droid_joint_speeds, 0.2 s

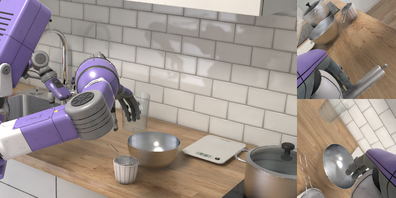R joints 141 21 -84 107 -100 75 -149, 481 65 200, 23 -18 -96, 58 81 -1, 84, tips 15 -3 124, 21 96 125, 4 96 126, -12 97 122. L joints 111 122 -76 116 125 -69 -56, 288 454 91, 4 5 -100, -71 71 0, 15, tips 16 -29 124, 21 -60 126, 4 -59 125, -12 -56 122. Torso joints 383. Camera 282 -1371 730, 18 94 -30, 98 -18 4

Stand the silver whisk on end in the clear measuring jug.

[0.00, 0.00, 0.00, 0.00, 0.00, 0.00, 0.00, 0.13, 0.000, 0.000, 0.000, 0.000, 0.000, 0.000, 0.000, 0.000, 0.000, 0.000, 0.000, 0.000, 0.02, -0.05, 0.23, -0.12, 0.15, -0.14, 0.15, 1.00, -0.006, 0.000, -0.001, 0.000, 0.000, 0.000, -0.001, -0.005, 0.001, 0.000, 0.000, 0.000, 0.000]
